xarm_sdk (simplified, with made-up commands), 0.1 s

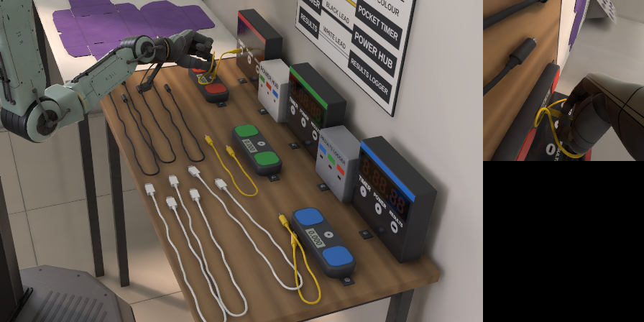R 386 520 847, 88 27 -38, -28 96 3, 0, tips 22 45 128, 25 63 131, 8 52 84, -14 49 75. Base. Camera 747 -1124 1702, -14 81 -57, 98 19 4
arm.set_servo_cartesian([386.4, 519.8, 847.1, 174.8, 67.4, -168.5])
arm.set_gripper_position(0)
arm.move_thumb(21.5, 44.6, 128.5)
arm.move_index(25.0, 63.2, 130.6)
arm.move_middle(8.2, 52.3, 83.9)
arm.move_ring(-13.7, 48.6, 75.1)
base.move(0.0, 0.0, 0.0)

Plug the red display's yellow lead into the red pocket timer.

arm.set_servo_cartesian([386.6, 519.5, 836.0, 173.0, 67.1, -170.2])
arm.set_gripper_position(2)
arm.move_thumb(23.3, 53.1, 124.3)
arm.move_index(27.0, 55.4, 126.2)
arm.move_middle(8.2, 52.3, 79.9)
arm.move_ring(-13.7, 49.1, 72.1)
